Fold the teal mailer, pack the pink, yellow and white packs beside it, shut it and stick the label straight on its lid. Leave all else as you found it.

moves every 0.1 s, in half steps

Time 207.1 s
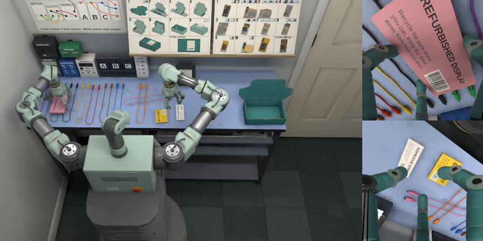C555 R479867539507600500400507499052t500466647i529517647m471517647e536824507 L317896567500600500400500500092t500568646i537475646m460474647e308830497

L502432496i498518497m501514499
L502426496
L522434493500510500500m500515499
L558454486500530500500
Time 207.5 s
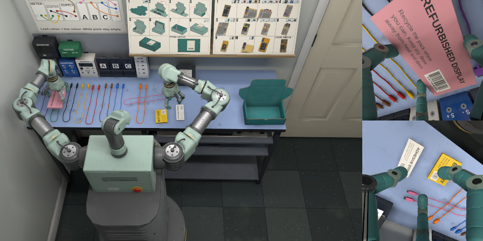C555 R479867539507600500400507499052t500466647i529517647m471517647e536824507 L319884566500600500400500503092t500569645i537475646m459474647e307823496

L593472479499550502500
L611482476499560502500
L616482474500564500500
L614484473500564500500
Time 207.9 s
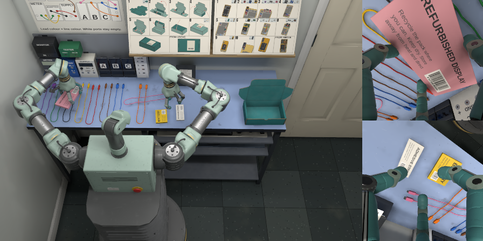C555 R479867539507600500400507499052t500466647i529517647m471517647e536824507 L335882563499600500406499534092t500569645i537475646m459475647e309821497

L614482473501564498500
L614484473500562500500
L614484473498562499500
L614484473498564499500
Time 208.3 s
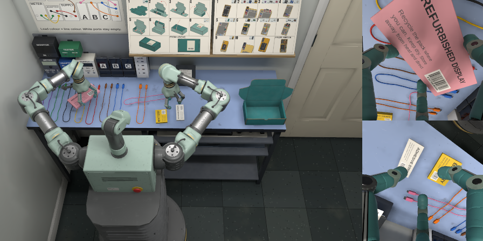C555 R479867539507600500400507499052t500466647i529517647m471517647e536824507 L359879558499600500430500571092t500569645i537475646m459475647e314818502

L613482475498564499500
L612482474501564498500
L612484474500562500500
L613484472500562500500
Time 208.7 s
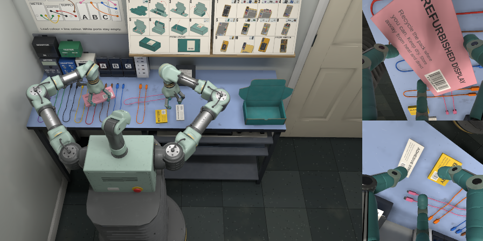C555 R479867539507600500400507499052t500466647i529517647m471517647e536824507 L379877554499600500464500593092t500569645i537475646m459475647e322815509

L614484473500562500500
L613484475501564498500
L594486478501554498500
L556490485500532500500
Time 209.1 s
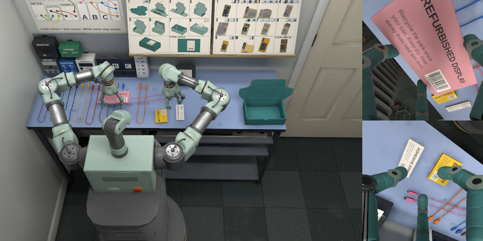C555 R479867539507600500400507499052t500466647i529517647m471517647e536824507 L398875550499600500500500600092t500569645i537475646m459475647e335813515

hold
hold
hold
hold
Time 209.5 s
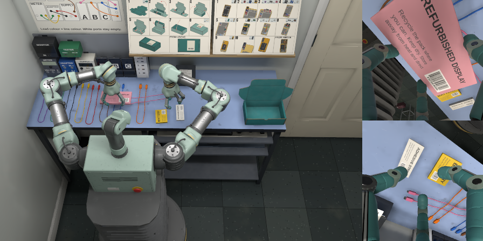C555 R479867539507600500400507499052t500466647i529517647m471517647e536824507 L399874549499600500502500600092t500569645i537475646m459475647e337812516

hold
hold
L498498499
hold
Lt500475501i498517498m499515498
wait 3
B500496500
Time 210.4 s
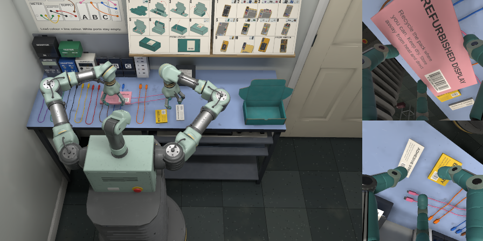C555 R479867539507600500400507499052t500466647i529517647m471517647e536824507 L399874549499600500502500600092t500569645i537475646m459475647e337812516

B499489500
B498482500
L506496497500500500500 B497476500
B497470500
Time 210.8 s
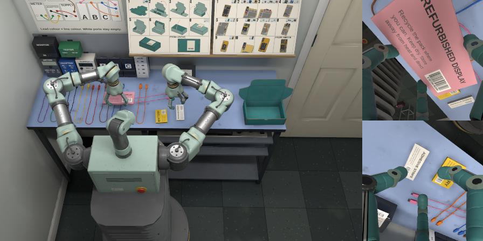C555 R485867538507600500400507499052t500466647i529517647m471517647e542824506 L405875549500600500502500600092t500569645i537475646m459475647e344812515

B497464500
B496458500
B495453500
B495448501
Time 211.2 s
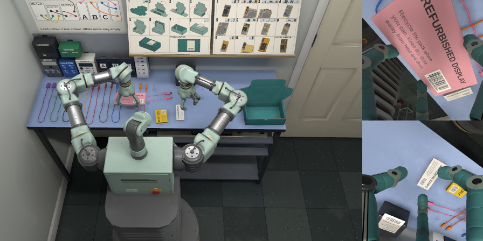C555 R500867537507600500400507499052t500466647i529517647m471517647e559824504 L419875547500600500502500600092t500569645i537475646m459475647e360812513

L505494496 B495444500
B494440500
B494436500
B494433501
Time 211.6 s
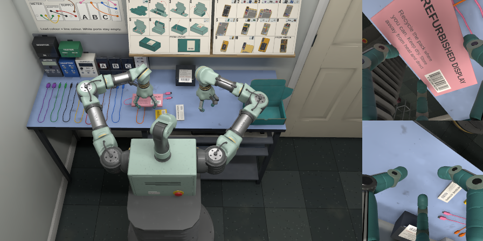C555 R527867534507600500400507499052t500466647i529517647m471517647e584824502 L446874544500600500501500600092t500569645i537475646m459475647e385812511

B493430500
B493428500
B493427500
B493426500
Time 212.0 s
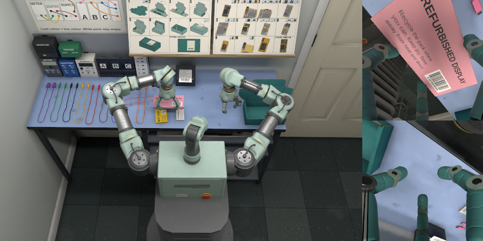C555 R553867531507600500400507499052t500466647i529517647m471517647e613824499 L473874541500600500501500600092t500569645i537475646m459475647e414812508

B493426500
B493426501
B493427501
B493428500
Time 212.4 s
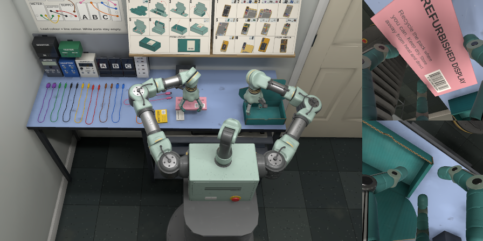C555 R588867528507600500400507499052t500466647i529517647m471517647e644824496 L507874538500600500501500600092t500569645i537475646m459475647e445812504

B493430500
B493432500
B494435500
B494439500
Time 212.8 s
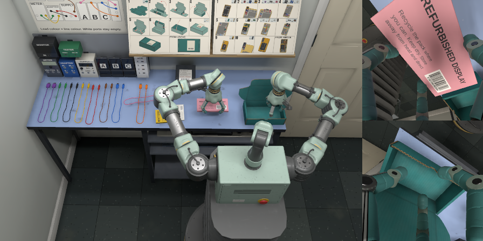C555 R617867525507600500400507499052t500466647i529517647m471517647e673824493 L536874535500600500501500600092t500569645i537475646m459475647e474812501

B494443500
B495448500
B496453500
B496457500
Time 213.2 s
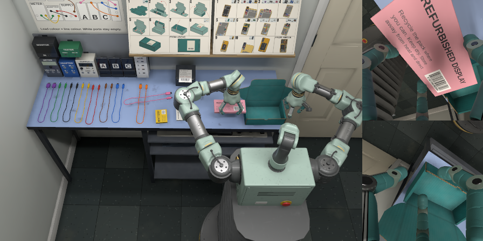C555 R639867522507600500400507499052t500466647i529517647m471517647e695824490 L558874532500600500501500600092t500569645i537475646m459475647e496812499

B496462501
B497469501
B498475500
B498481500
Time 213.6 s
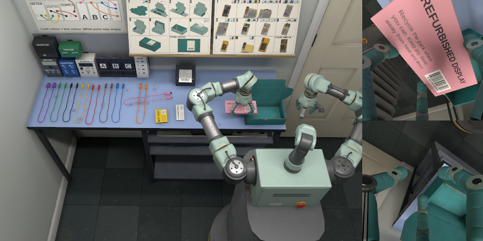C555 R653867521507600500400507499052t500466647i529517647m471517647e708824489 L572874531500600500501500600092t500569645i537475646m459475647e509812497

B498487500
hold
hold
hold
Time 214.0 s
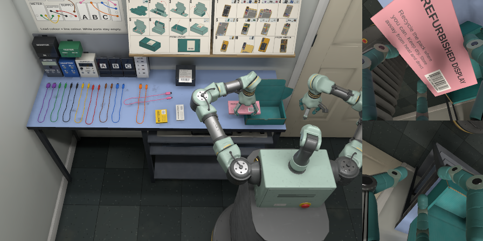C555 R656867521507600500400507499052t500466647i529517647m471517647e712824489 L575874530500600500501500600092t500569645i537475646m459475647e513812497

hold
hold
hold
hold
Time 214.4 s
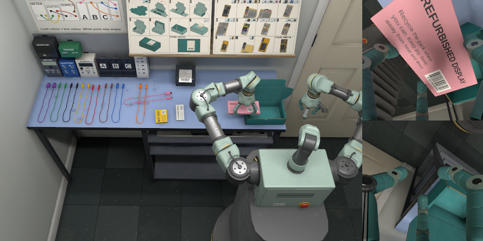C555 R655867521507600500400507498052t500466647i529517647m471517647e712824488 L575874531500600500501500600092t500569645i537475646m459475647e513812497

hold
hold
R519508519 L541498504t500476502i500515499m498512500
R540518540 L584500509t500479502i502512499m496509500
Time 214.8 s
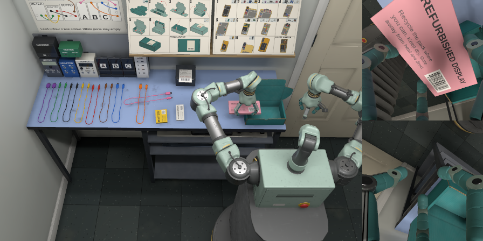C555 R657868522507600500400507498052t500466647i529517647m471517647e712824488 L578874531500600500501500600092t500569646i537475646m458475647e514812498

R557528554 L619502512t500481502i504510500m495507500
R557528554 L620504513t500483502i505509500m494506500
R540518535 L608516515t500484502i505508500m494505500
L589530516t500485502i505507500m494505500
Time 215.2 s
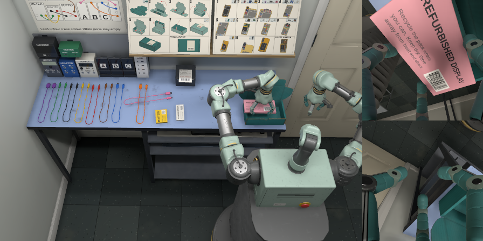C555 R666873531507600499400507499052t500466647i529517647m471517647e714830487 L599877534499600499501501600096t500568646i539474647m455472647e533813504

L564546516t500486502
L543554514t500487502i504507500
R496496498 L521560507m497506500
L508562502
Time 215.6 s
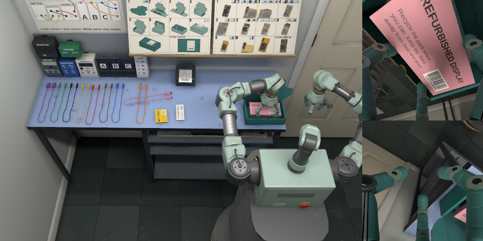C555 R666873531507600500400507498052t500466647i529517647m471517647e714830487 L607887537500600499501501600097t500568646i540474647m454472647e544820506

L501562498
L499560497t500488501i504506499
L497548496
L497536496501502498500
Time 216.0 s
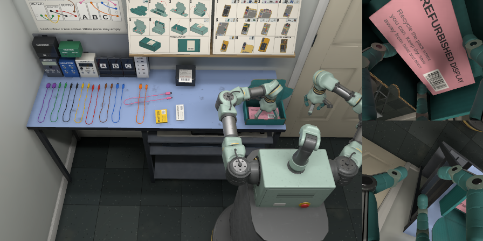C555 R666873531507600500400507498052t500466647i529517647m471517647e714830487 L607898537500600500501500600098t500568646i540473646m454472647e544827506

L496518498
hold
hold
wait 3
R494496499
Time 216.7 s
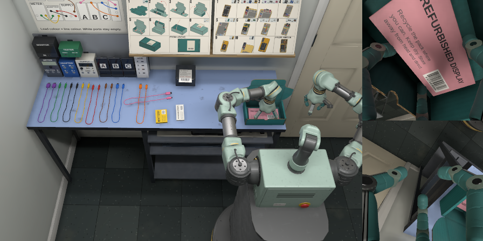C555 R666873531507600500400507499052t500466647i529517647m471517647e714830487 L607899537501600500502500600099t500568646i541473646m453471647e544829506

hold
L499498497502500501500
hold
hold
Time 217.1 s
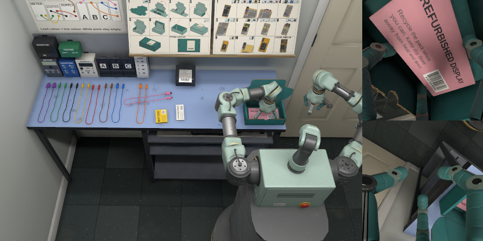C555 R665873531507600500400507499052t500466647i529517647m471517647e714830487 L607899537500600500502500600099t500568646i541473646m453471647e544829506

hold
Lt500494501i502503500m499503500
Lt500501500i499500500m500500501
Lt500501500i501499500m499499500
Lt500502500i503499500m497499500
Lt500503500i505498500m496498500
L497500496500500500500t500505500i512495500m491496500
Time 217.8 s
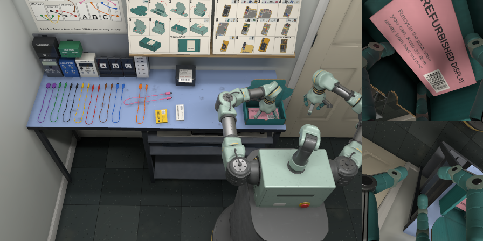C555 R665873531507600500400507499052t500466647i529517647m471517647e714830487 L607899537500600500502500600106t500573646i544471646m452470648e544829506

Lt500509500i519491501m482491499
Lt500502500i516493500m481491497
Li512495499m483491496
Lt500501499i508496499m488492496
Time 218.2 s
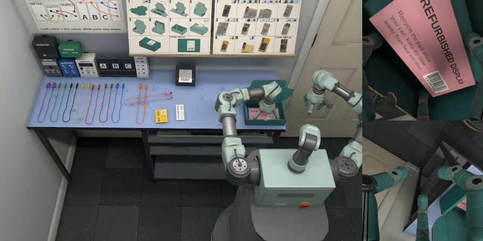C555 R666873531507600500400507499052t500466647i529517647m471517647e714830487 L607899537500600500502500600130t500572647i562465647m433464646e544829506

Lt500502499i506497499m493494497
hold
Lm498495499
Lm499496499
Lt500502500i500499500m503498501
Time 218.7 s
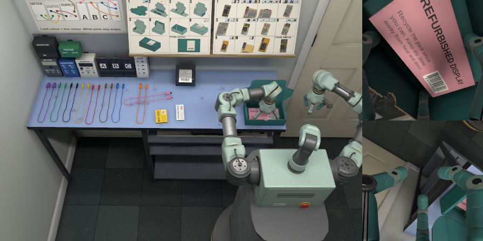C555 R666873531507600500400507499052t500466647i529517647m471517647e714830487 L607900536500600500502500600132t500570647i565464647m431463646e544829506

Lt500497500i494502501m509503502
Lt500494500i489505502m513505503
hold
L498492499t500497501m507503502
